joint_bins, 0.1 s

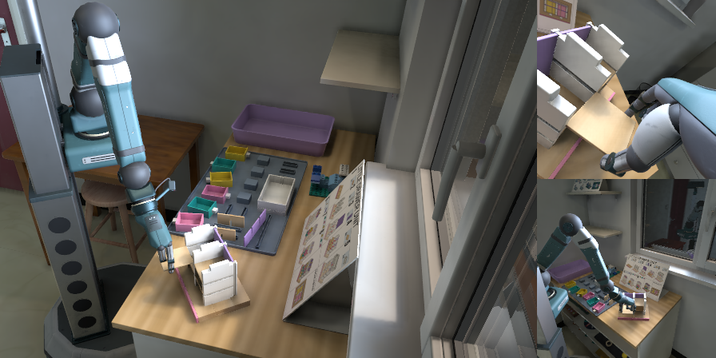R joints 80 33 131 -20 8, 161 -456 109, 8 1 -100, 7 -100 -1, 42, tips 15 7 125, 15 84 125, 6 45 63. Torso joints 656. Base. Camera 49 -1319 948, 34 75 -56, 92 -38 5

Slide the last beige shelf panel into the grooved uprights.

128 128 128 128 128 70 128 128 128 128 128 128 128 128 128 128 128 128 128
